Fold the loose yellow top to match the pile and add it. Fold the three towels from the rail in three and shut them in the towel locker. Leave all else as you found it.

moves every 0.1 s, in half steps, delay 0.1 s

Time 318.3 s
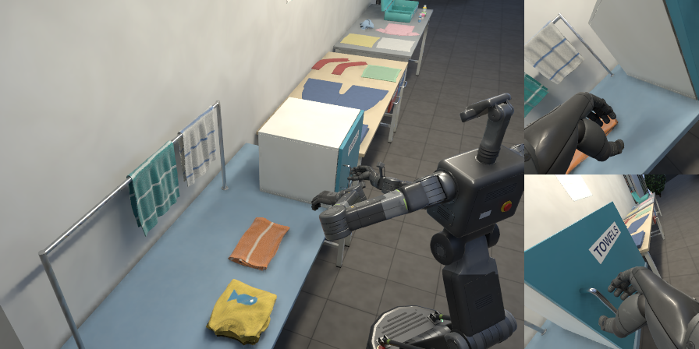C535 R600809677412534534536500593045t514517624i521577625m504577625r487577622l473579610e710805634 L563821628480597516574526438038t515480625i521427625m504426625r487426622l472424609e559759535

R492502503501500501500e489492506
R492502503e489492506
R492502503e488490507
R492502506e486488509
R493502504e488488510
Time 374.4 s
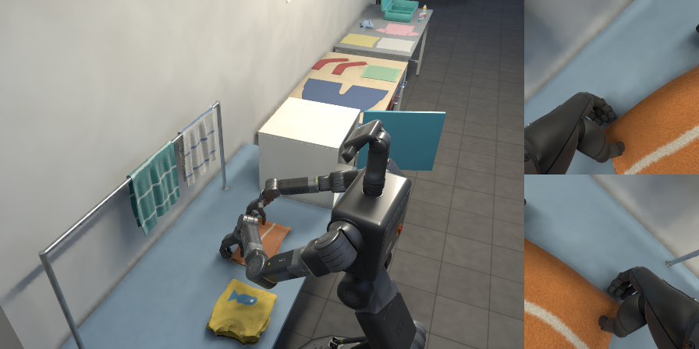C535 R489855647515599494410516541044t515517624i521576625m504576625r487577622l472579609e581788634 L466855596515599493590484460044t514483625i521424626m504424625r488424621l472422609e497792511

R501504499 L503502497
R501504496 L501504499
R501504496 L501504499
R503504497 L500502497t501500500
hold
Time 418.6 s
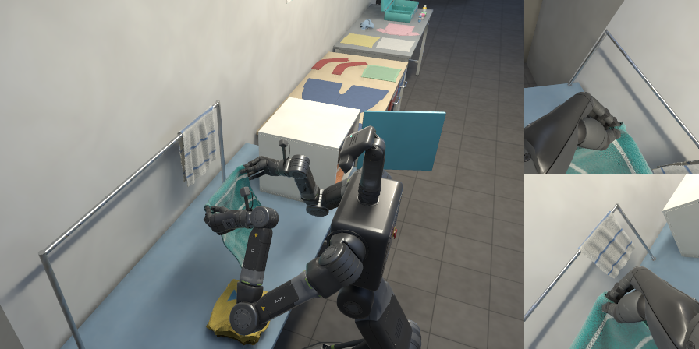C535 R480745596406527480484518597000t517539625i522551626m506552626r487547622l472550609e554796609 L453744537453527584583481553000t516461625i522449626m504453626r487453622l472451610e486787461

R538498483499500499500 L539498482499500499500
R527498489 L529498486
R514496494 L518496492
hold
hold
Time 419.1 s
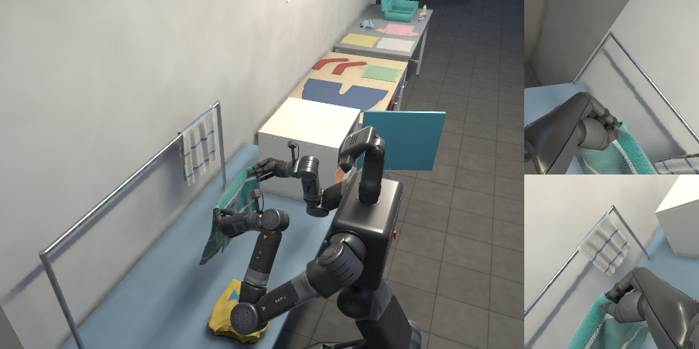C535 R487745593406527479484519597000t517539625i522551626m506552626r487547622l472550609e554797609 L461744533453528584582480553000t516461625i522449626m504453626r487453622l472451610e486787462

hold
hold
L501498499
hold
hold
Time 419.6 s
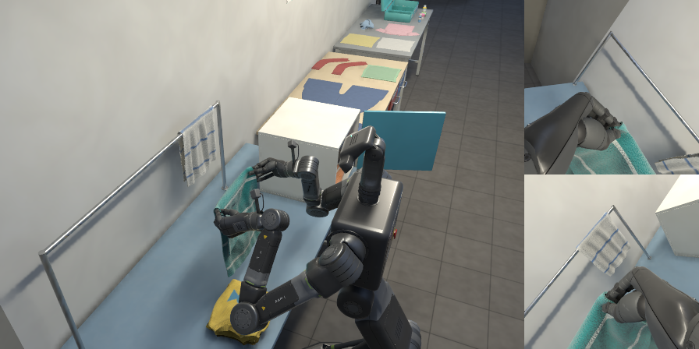C535 R487745593406527479484519597000t517539625i522551626m506552626r487547622l472550609e554797609 L460744533453528584582480553000t516461625i522449626m504453626r487453622l472451610e486787462

hold
hold
hold
hold
hold
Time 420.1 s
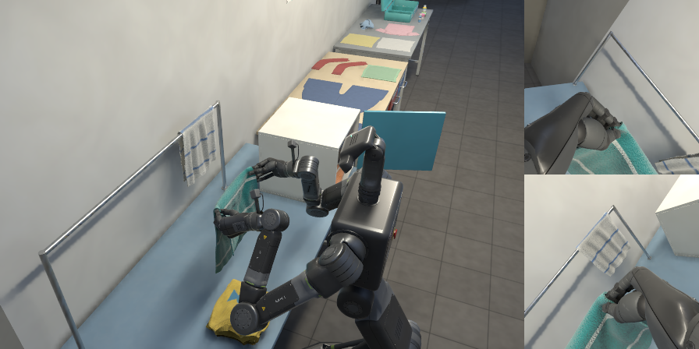C535 R486745593406527479484519597000t517539625i522551626m506552626r487547622l472550609e554797609 L460745533453528584582480553000t516461625i522449626m504453626r487453622l472451610e486787462

hold
hold
hold
hold
hold
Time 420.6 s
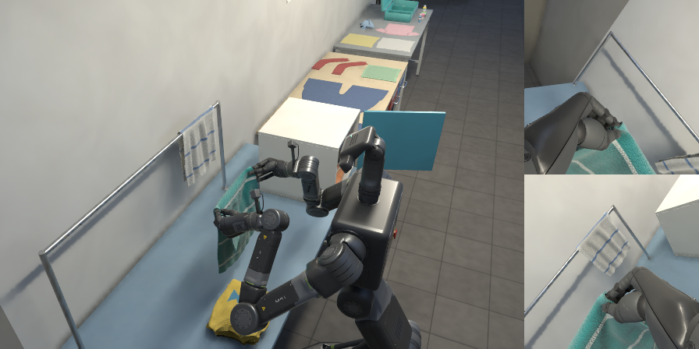C535 R486745593406527479484519597000t517539625i522551626m506552626r487547622l472550609e554797609 L460745533453528584582480553000t516461625i522449626m504453626r487453622l472451610e486787462

hold
hold
hold
hold
hold
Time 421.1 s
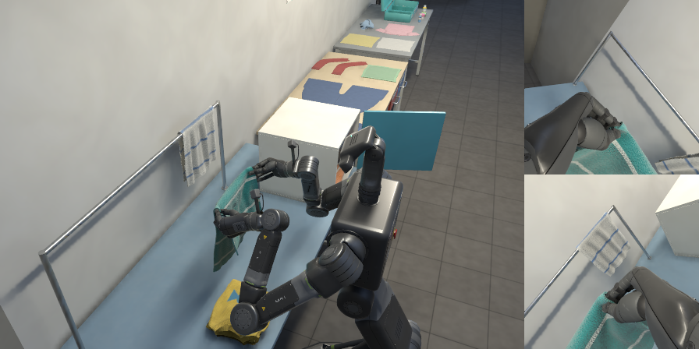C535 R486745593406527479484519597000t517539625i522551626m506552626r487547622l472550609e554797609 L460745533453528584582480553000t516461625i522449626m504453626r487453622l472451610e486787462

hold
hold
hold
hold
hold
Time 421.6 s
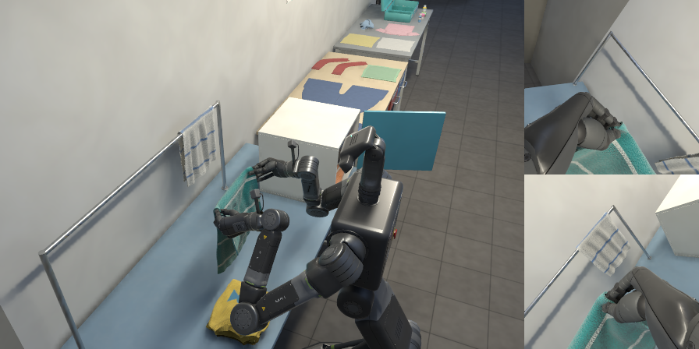C535 R486745593406527479484519597000t517539625i522551626m506552626r487547622l472550609e554797609 L460745533453528584582480553000t516461625i522449626m504453626r487453622l472451610e486787462

hold
hold
hold
hold
hold
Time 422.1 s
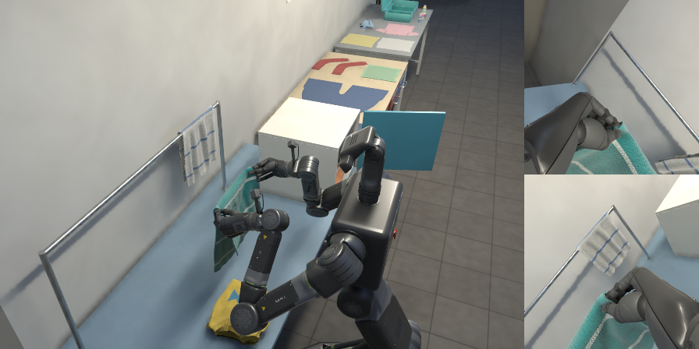C535 R486745593406527479484519597000t517539625i522551626m506552626r487547622l472550609e554797609 L460745533453528584582480553000t516461625i522449626m504453626r487453622l472451610e486787462

hold
hold
hold
hold
hold
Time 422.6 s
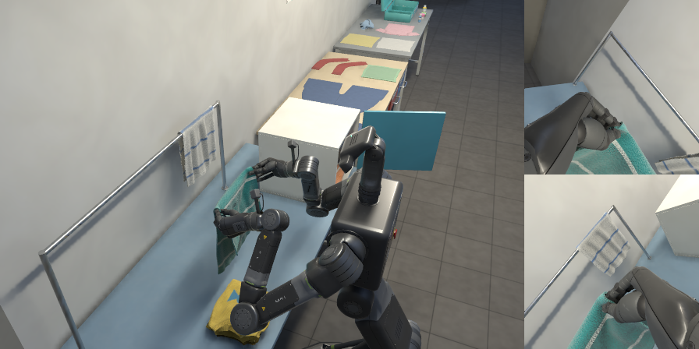C535 R486745593406527479484519597000t517539625i522551626m506552626r487547622l472550609e554797609 L460745533453528584582480553000t516461625i522449626m504453626r487453622l472451610e486787462

hold
hold
hold
hold
hold
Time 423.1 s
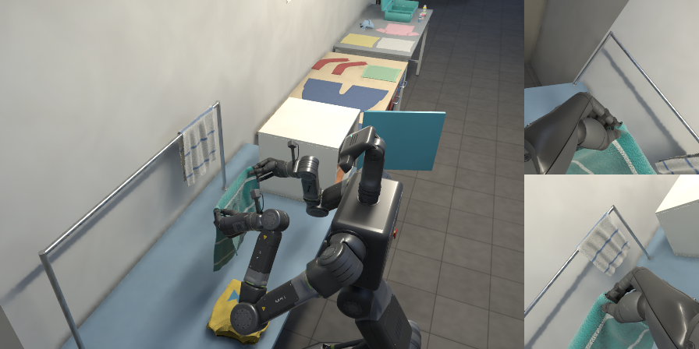C535 R486745593406527479484519597000t517539625i522551626m506552626r487547622l472550609e554797609 L460745533453528584582480553000t516461625i522449626m504453626r487453622l472451610e486787462

hold
hold
hold
hold
hold
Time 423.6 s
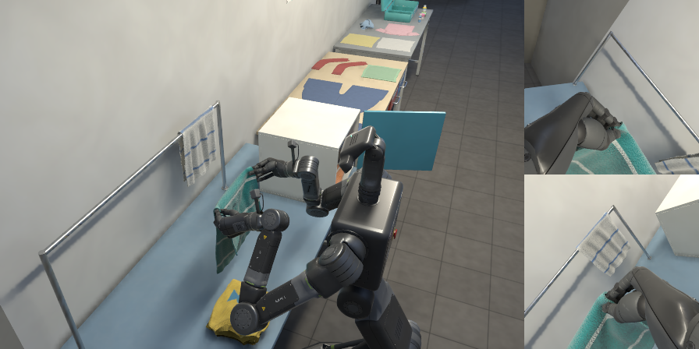C535 R486745593406527479484519597000t517539625i522551626m506552626r487547622l472550609e554797609 L460745533453528584582480553000t516461625i522449626m504453626r487453622l472451610e486787462

hold
hold
hold
hold
hold
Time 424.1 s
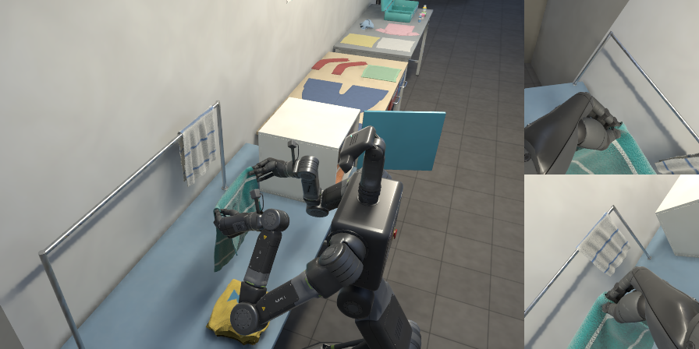C535 R486745593406527479484519597000t517539625i522551626m506552626r487547622l472550609e554797609 L460745533453528584582480553000t516461625i522449626m504453626r487453622l472451610e486787462

hold
hold
hold
hold
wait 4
B497499499
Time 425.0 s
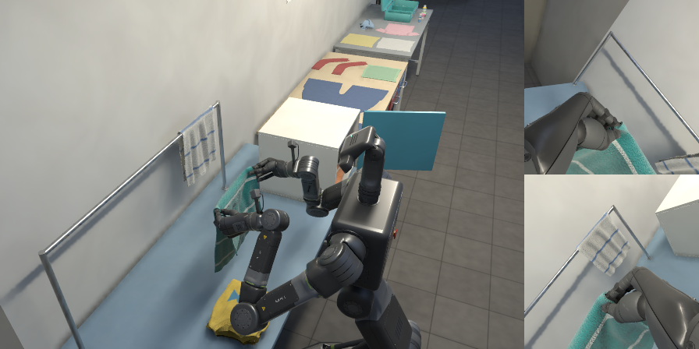C535 R486745593406527479484519597000t517539625i522551626m506552626r487547622l472550609e554797609 L460745533453528584582480553000t516461625i522449626m504453626r487453622l472451610e486787462

B489494496
B476487492
R513496501500500500500 B463480487
B453475484
B447472481
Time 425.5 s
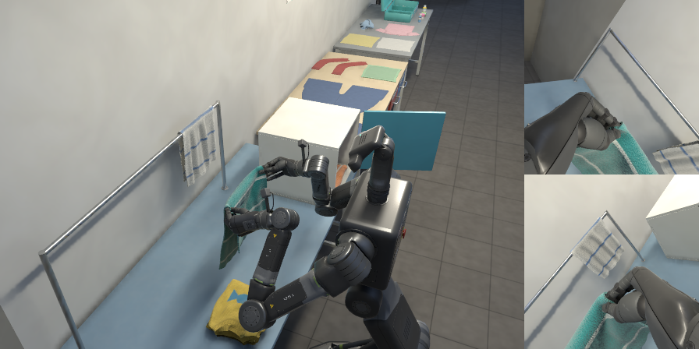C535 R500745596406528482487519597000t517539625i522551626m506552626r487547622l472550609e565797610 L472745537455528585584480551000t516461625i522449626m504453626r487453622l472451610e494787465

B445471481
B448473482
B454476484
B464481487
B477488492
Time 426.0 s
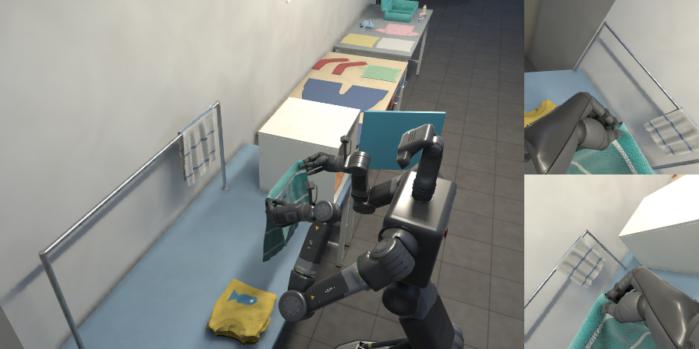C535 R537745603405528488493519598000t517539625i522551626m506552626r487547622l472550609e602797612 L506744546461528588587481545000t516461625i522450626m504453626r487453622l472451610e522787472

B490495497
hold
hold
hold
hold
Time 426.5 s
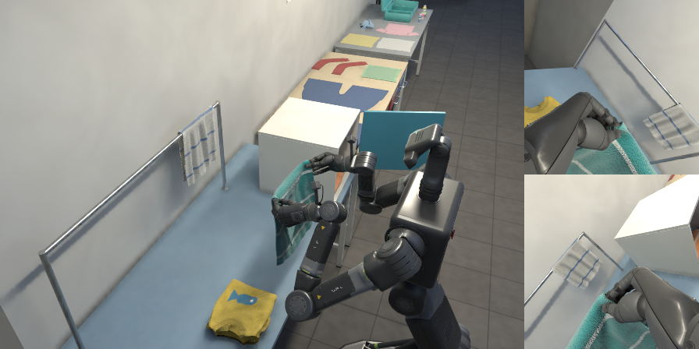C535 R540745603405528489494519598000t517539625i522551626m506552626r487547622l472550609e610797612 L509745547461528588587480545000t516461625i522450626m504453626r487453622l472451610e528787472

hold
L508496500
hold
hold
hold
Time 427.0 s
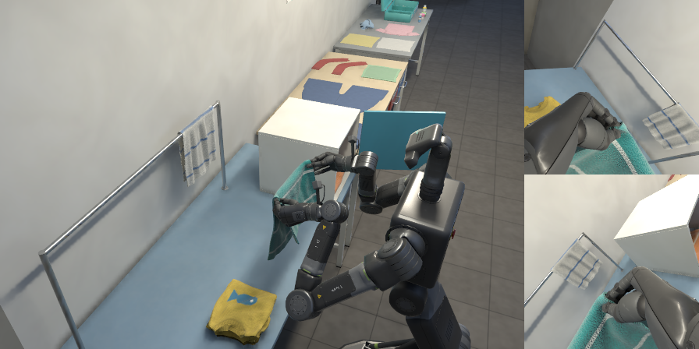C535 R542745603405528489494519598000t517539625i522551626m506552626r487547622l472550609e610797612 L510744547461528588587480545000t516461625i522450626m504453626r487453622l472451610e528787473

hold
hold
hold
hold
hold
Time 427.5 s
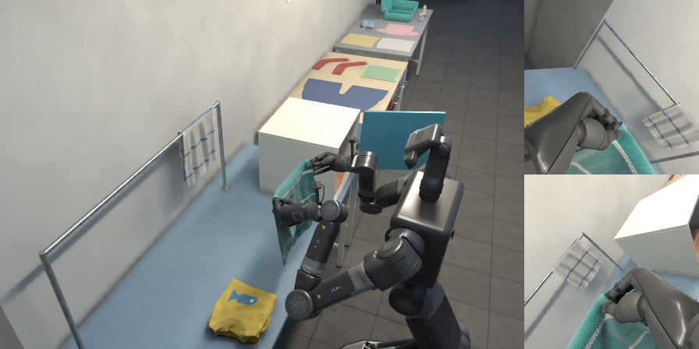C535 R542745603405528489494519598000t517539625i522551626m506552626r487547622l472550609e610797612 L510745547461528588587480545000t516461625i522450626m504453626r487453622l472451610e528787473

hold
hold
hold
hold
hold
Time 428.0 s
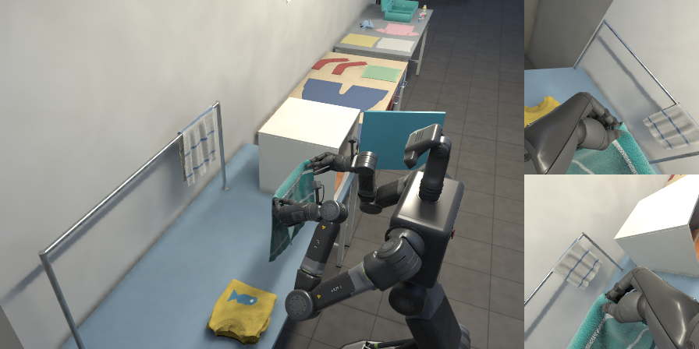C535 R541745603405528489494519598000t517539625i522551626m506552626r487547622l472550609e610797612 L510745547461528588587480545000t516461625i522450626m504453626r487453622l472451610e528787473

hold
hold
hold
hold
hold
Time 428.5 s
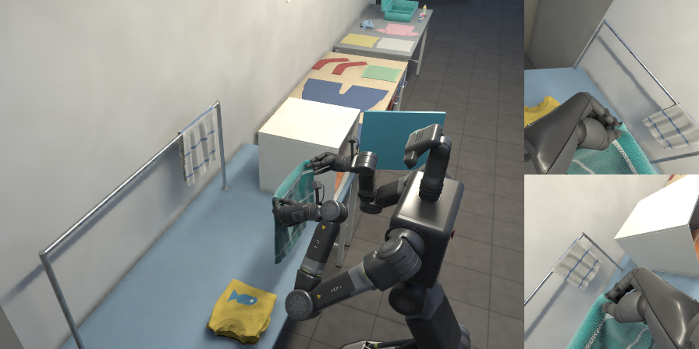C535 R541745603405528489494519598000t517539625i522551626m506552626r487547622l472550609e610797612 L510745547461528588587480545000t516461625i522450626m504453626r487453622l472451610e528787473

hold
hold
hold
hold
hold
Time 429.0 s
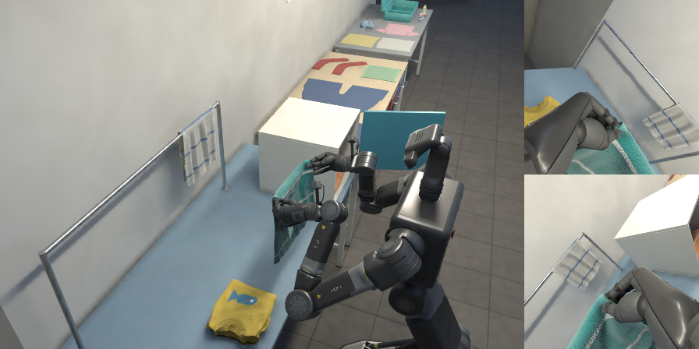C535 R541745603405528489494519598000t517539625i522551626m506552626r487547622l472550609e610797612 L510745547461528588587480545000t516461625i522450626m504453626r487453622l472451610e528787473

hold
hold
hold
hold
hold
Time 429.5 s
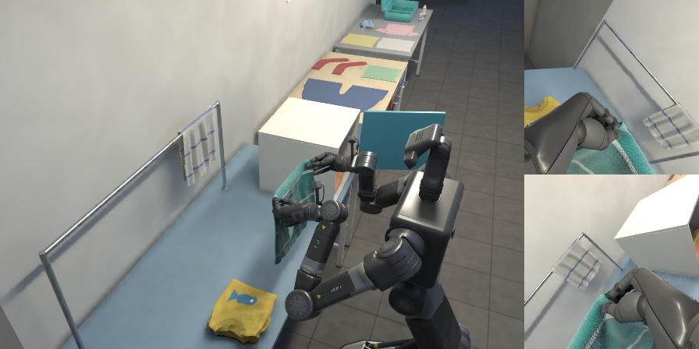C535 R541745603405528489494519598000t517539625i522551626m506552626r487547622l472550609e610797612 L510745547461528588587480545000t516461625i522450626m504453626r487453622l472451610e528787473

hold
hold
hold
hold
hold
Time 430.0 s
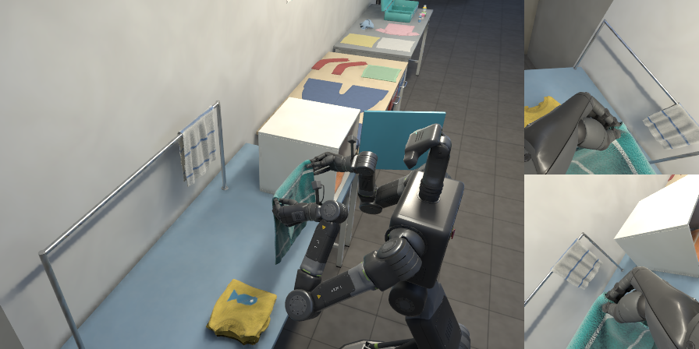C535 R541745603405528489494519598000t517539625i522551626m506552626r487547622l472550609e610797612 L510745547461528588587480545000t516461625i522450626m504453626r487453622l472451610e528787473

hold
hold
hold
R502504507 L506504505
R501510517501498501500 L509510511501498501500
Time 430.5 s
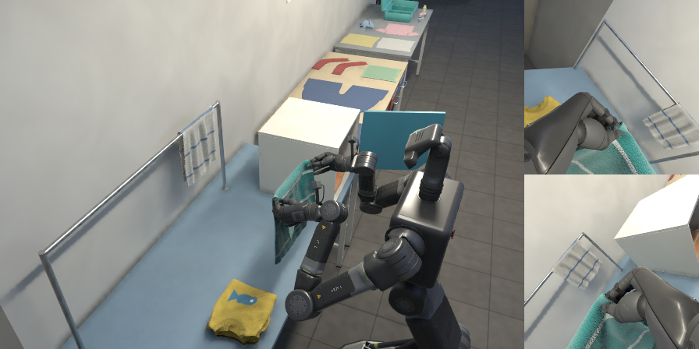C535 R541745603405528489494519598000t517539625i522551626m506552626r487547622l472550609e610797612 L510745547461528588587480545000t516461625i522450626m504453626r487453622l472451610e528787473

R500518530501494501500 L513520521501494501500
R498526537500492503500 L516526526500492503500
R500532544500492503500 L519534532500492503500
R503538544500492503500 L519538532500492503500
R507540542502492504500 L521540533503492503500
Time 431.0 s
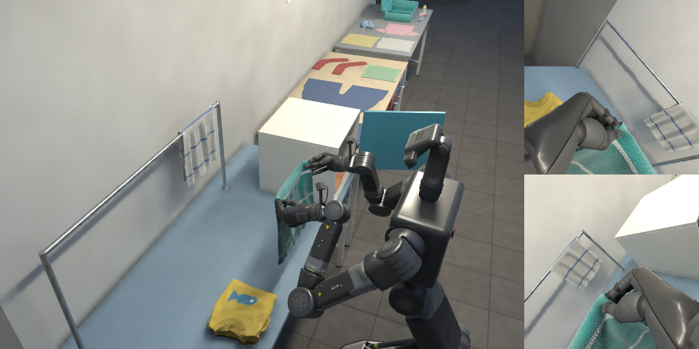C535 R541751611405527484489519598000t517539625i522551626m506552626r487547622l472550609e621801614 L512751553457527586585482549000t516461625i522449626m504453626r487453622l472451610e530790476

R511540541502492504500e589518510 L521540533503492503500
R518540539e587512507 L522542535e540538524
R522542537 L522544535e555548524
R525544535 L525546535e560548521
R525546532500500500500 L525546532e549538513
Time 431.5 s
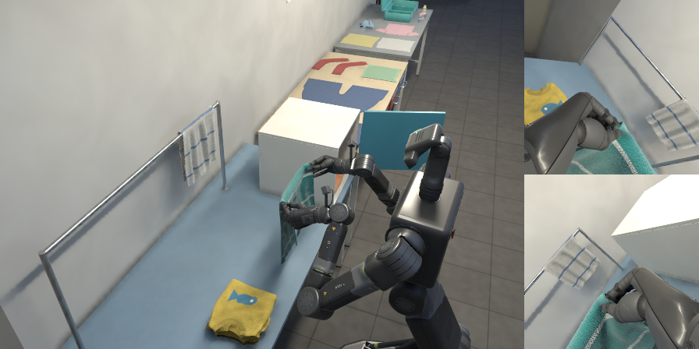C535 R544761621405525480484518597000t517539625i522551626m506552626r487547622l472550609e641805615 L517761561453525584584482552000t516461625i522449626m504453626r487453622l472451610e539798482

R521548525 L522548523500500500500e535526500
R515550517 L513550515e525520488
R507548507500500497500 L506550505498500496500e518516478
R501546501498500496500 L500546500
R499536499497500494500 L500538497497500494500
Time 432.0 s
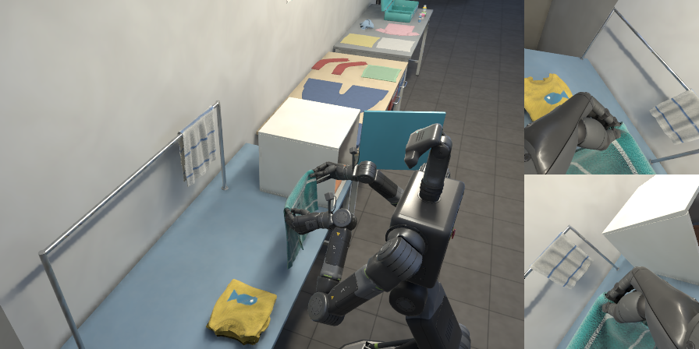C535 R548774626406526480484518597000t517539625i522551626m506552626r487547622l472550609e658808611 L521774566453526584583481552000t516461625i522449626m504453626r487453622l472451610e548805481

R498528496 L498528496e522516488
R500514497 L498514496
hold
hold
R499498499 L499498499
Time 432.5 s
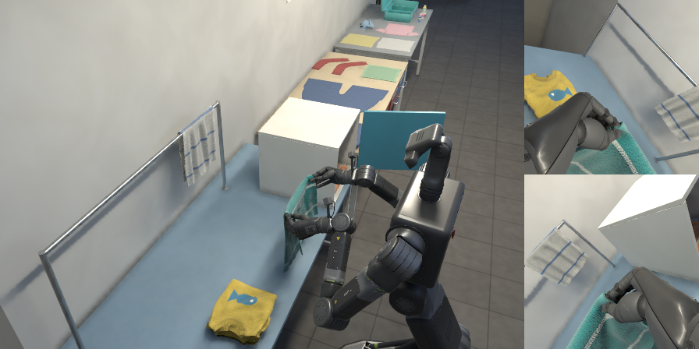C535 R548778626406527479484520597000t517539625i522551626m506552626r487547622l472550609e660808609 L521778566453528584583481553000t516461625i522449626m504453626r487453622l472451610e551808479

hold
hold
hold
R497498497 L497500497
R496498499
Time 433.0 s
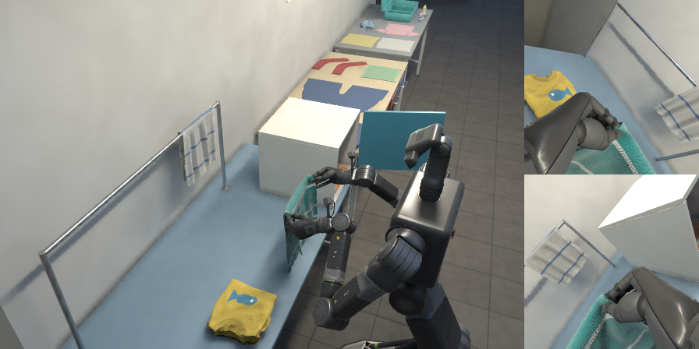C535 R548778626406527479484520597000t517539625i522551626m506552626r487547622l472550609e659808609 L521778566453528584583481553000t516461625i522449626m504453626r487453622l472451610e551808479

hold
L499498499
hold
hold
hold
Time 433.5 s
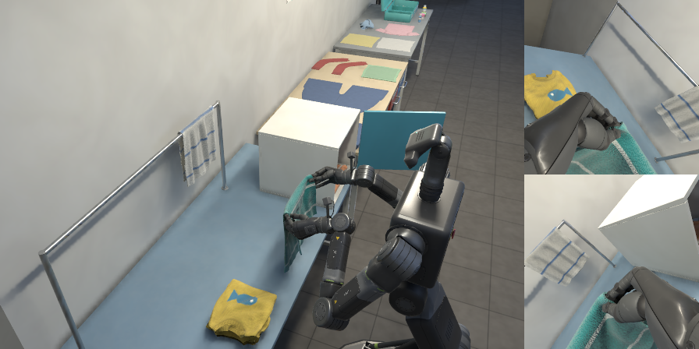C535 R547778626406527479484520597000t517539625i522551626m506552626r487547622l472550609e659809609 L521779566453528584583481553000t516461625i522449626m504453626r487453622l472451610e551808479

hold
hold
hold
hold
hold
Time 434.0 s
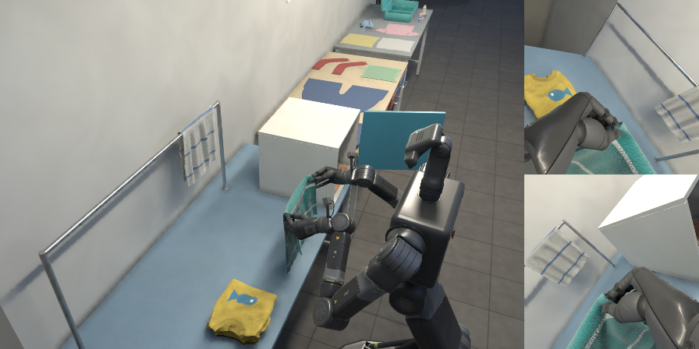C535 R547778626406527479484520597000t517539625i522551626m506552626r487547622l472550609e659809609 L521779566453528584583481553000t516461625i522449626m504453626r487453622l472451610e551808479

hold
hold
hold
hold
hold
hold
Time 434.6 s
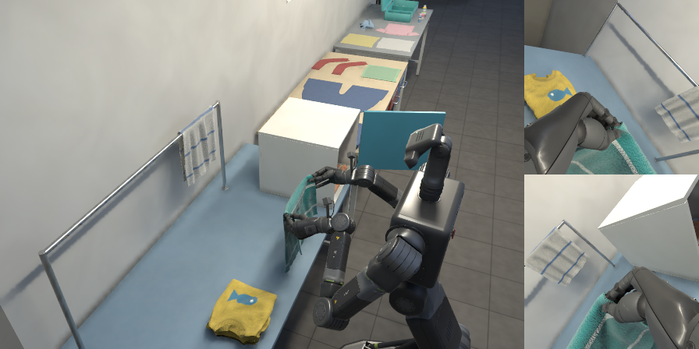C535 R547778626406527479484520597000t517539625i522551626m506552626r487547622l472550609e659809609 L521778566453528584583481553000t516461625i522449626m504453626r487453622l472451610e551808479

hold
hold
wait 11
R494506500498500496500 L494506500498500496500
R490514502495500490500 L487514502497500492500
R483526506494500483500 L479526505494500486500
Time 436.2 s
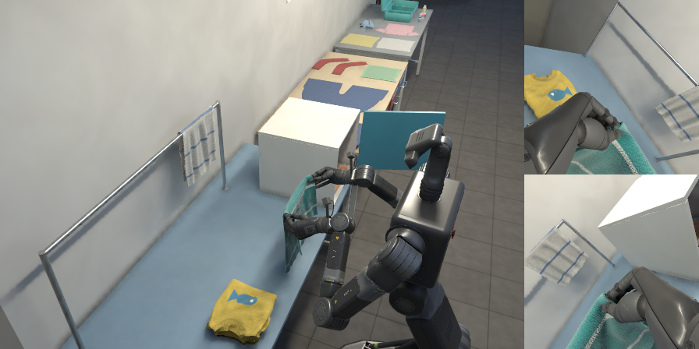C535 R547779626407529479485520597000t517539625i522551626m506552626r487547622l472550609e659809609 L520779566454529584583480553000t516461625i522449626m504453626r487453622l472451610e551808479

R475532509492500482500 L473534508492500482500
R468538514492502479500 L466540512492500479500
R461540515491502478500 L462542514491500478500e493494510
R459542517491500478500 L459540517491500478500e488492513
R458542518489500476500 L458540515489500476500
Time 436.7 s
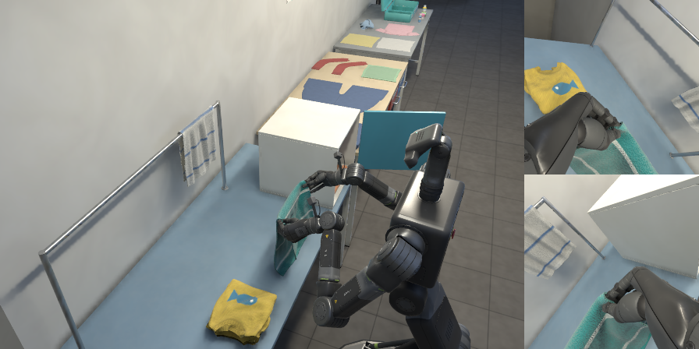C535 R540789629412542477489529595000t517539625i522551626m506552627r487547622l472550609e651807612 L513789569459541581579471554000t516461625i522450626m504453626r487453622l472451610e551807480

R459542517488500475500 L459542517488500475500
R459540517488500472500 L461542515488500472500
R461542515486500471500e440478520 L461542515488500472500
R461542518486500471500 L458542515486500471500
R461542518486500471500 L459542517486502471500e478478529
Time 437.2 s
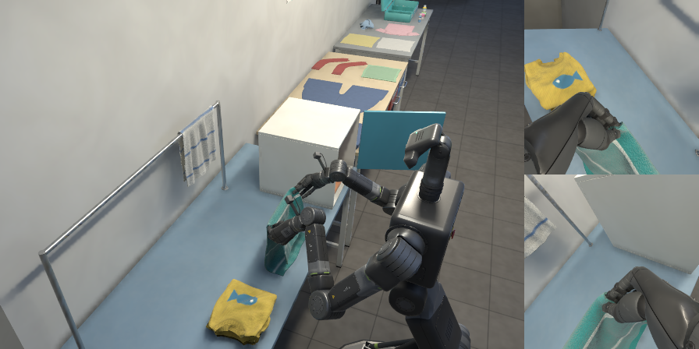C535 R530800633423557472496540591000t517539625i522551626m506552627r487547622l472550609e637804616 L504800574470557577571460558000t516461625i522450626m504453626r487453622l472451610e549805486

R459542517486500471500 L459542517486500471500e468470525
R461542515489500471500 L461542515486500471500e460462520
R461542515488500469500 L459542514486500471500e455456521
R462540517488502469500 L459542514486500471500e458454524
R459540517486502471500 L459542514486500471500e467456532
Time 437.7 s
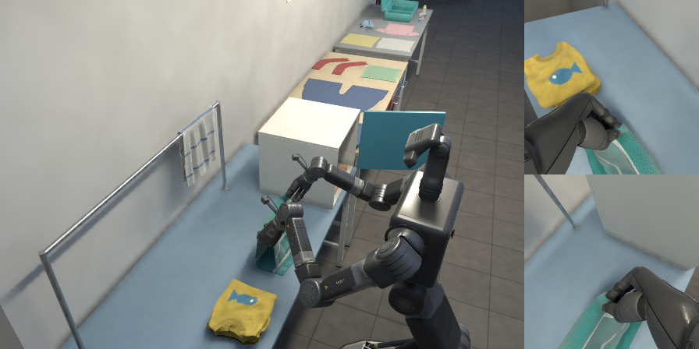C535 R520813638441572464509551586000t517540625i522551626m506552627r487547622l472550609e618796619 L493813579488572568559450563000t516461624i522450626m504453626r487453622l472451610e539795493

R464538515489500473500 L462538514488500472500
R468534514489500476500 L466534512489500476500
R476526511491500480500 L475526509491500480500
R482518508494500486500 L483518506494500486500
R492508503497500492500 L490508502497500492500
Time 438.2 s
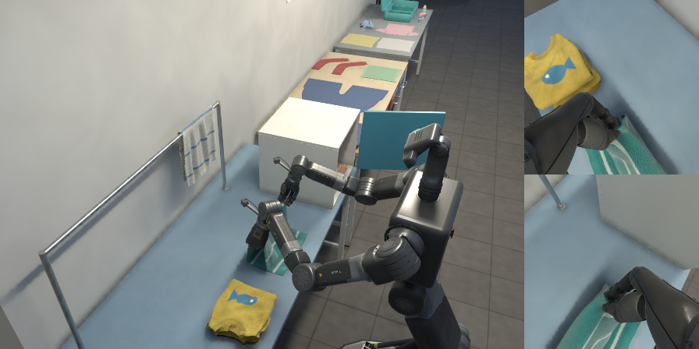C535 R514821641454578457518555581000t517540625i522551626m506552627r487547622l472550609e606789618 L486821582502578562549445568000t516461624i522450626m504452626r487453622l472451610e536789501

hold
hold
hold
hold
hold
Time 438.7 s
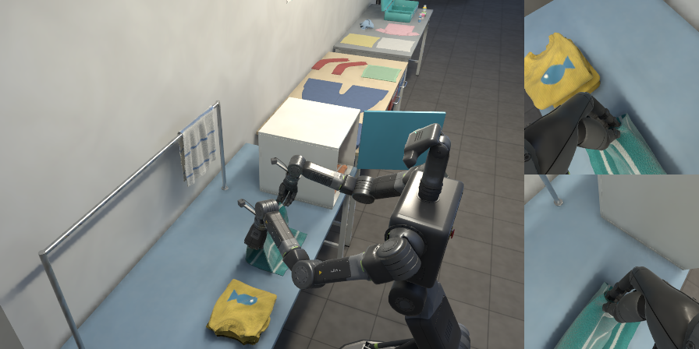C535 R513822641456579457519555581000t517540625i522552626m506552627r487547622l472550609e603787618 L486822582504579562548444568000t516461624i522450626m504452626r487453622l472451610e535787503

hold
L501498496
hold
hold
hold
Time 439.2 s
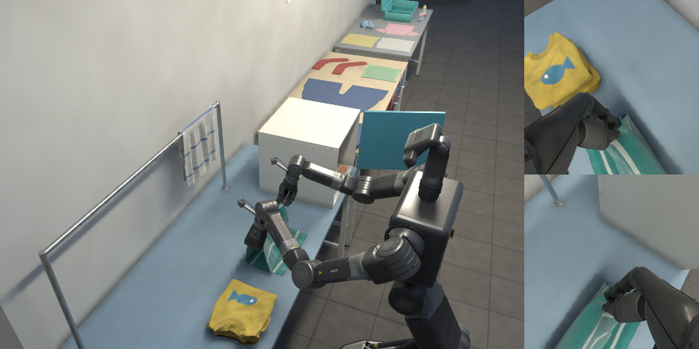C535 R513822641456579457519555581000t517540625i522552626m506552627r487547622l472550609e603787618 L486822582504579562548445568000t516461624i522450626m504452626r487453622l472451610e535787503

hold
hold
hold
hold
B502500500
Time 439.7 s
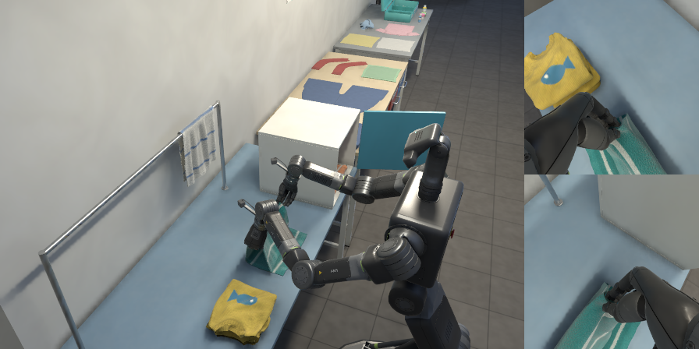C535 R513822641456579457519555581000t517540625i522552626m506552627r487547622l472550609e603787618 L486822582504579562548445568000t516461624i522450626m504452626r487453622l472451610e535787503

B510501500
R501498499 B523502500
B535503500
B543503500
B544503500
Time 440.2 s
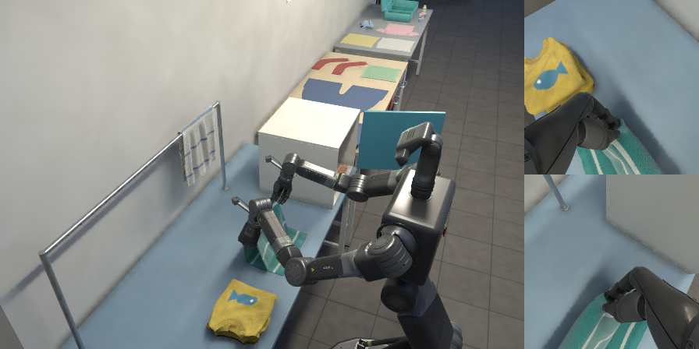C535 R502821646456579457519555581000t517540625i522551626m506552627r487547622l472550609e591787623 L474821587503579562548445568000t516461624i522450626m504452626r487453622l472451610e524787508

B539503500
B528503500
B513501499
hold
hold
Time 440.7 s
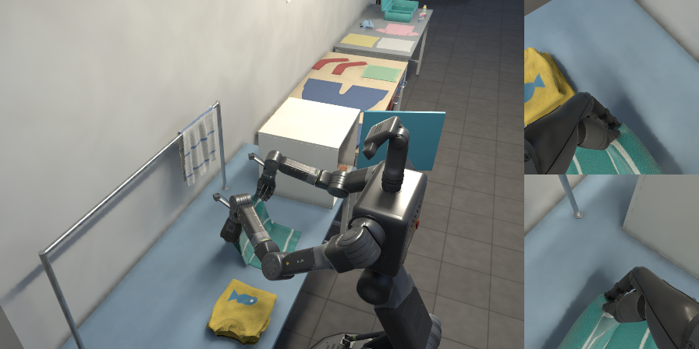C535 R489822652457579457520555581000t517540625i522552626m506552627r487547622l472550609e581787628 L462822593504579562548444568000t516461624i522450626m504452626r487453622l472451610e512787513

hold
hold
hold
hold
hold
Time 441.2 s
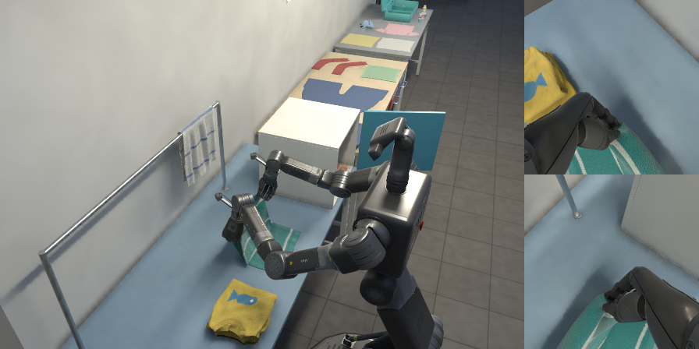C535 R490822652456579457520555581000t517540625i522552626m506552627r487547622l472550609e581787628 L463822593504579562548444568000t516461624i522450626m504452626r487453622l472451610e513787513

hold
hold
hold
hold
hold
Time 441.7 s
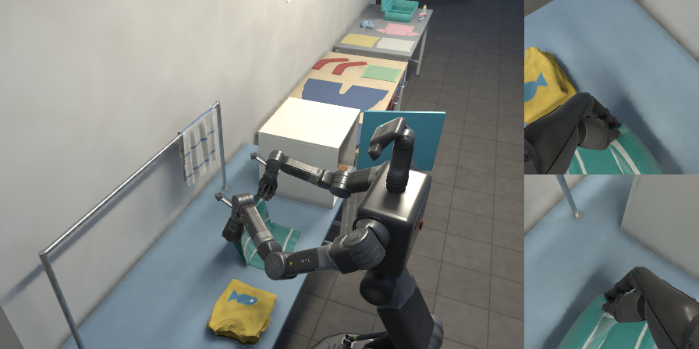C535 R491822652456579457520555581000t517540625i522552626m506552627r487547622l472550609e581787628 L463822592504579562548445568000t516461624i522450626m504452626r487453622l472451610e513787513

hold
hold
hold
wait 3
R507502496502500504500 L507502496500500503500
R514508491503500506500 L515508492503500506500
